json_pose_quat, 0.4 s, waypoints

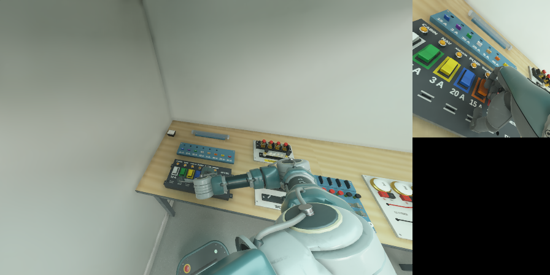R 409 -159 41, 3 0 -100, 81 -59 3, 26, tips 16 18 106, 17 75 104, 7 43 74, -10 41 66, -21 39 60. Base. Camera 120 -36 751, 60 -27 -75, -41 -91 0
{"arm": {"position": [0.409, -0.159, 0.041], "rotation": [0.008, 0.892, 0.452, 0.013], "gripper": 0.026, "thumb": [0.016, 0.018, 0.106], "index": [0.017, 0.075, 0.104], "middle": [0.007, 0.043, 0.074], "ring": [-0.010, 0.041, 0.066], "little": [-0.021, 0.039, 0.060]}, "base": [0.000, 0.000, 0.000]}

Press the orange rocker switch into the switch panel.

{"arm": {"position": [0.403, -0.157, 0.018], "rotation": [-0.007, 0.891, 0.455, 0.009], "thumb": [0.016, 0.017, 0.106], "index": [0.016, 0.077, 0.110], "middle": [0.007, 0.044, 0.074]}}
